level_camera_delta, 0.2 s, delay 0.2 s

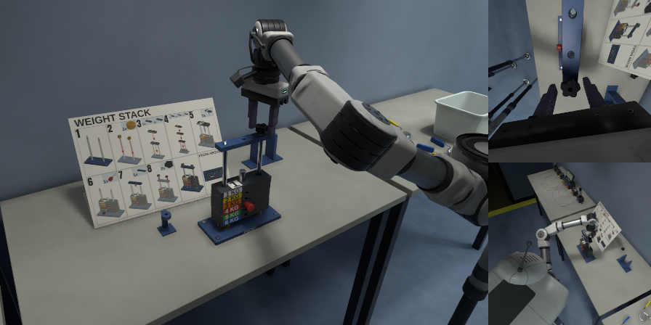R 60 370 844, -1 100 0, -76 -1 65, 50. Base. Camera 652, 2 49 87, 100 -4 0

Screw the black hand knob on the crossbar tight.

R500500500500431500460 B500500500
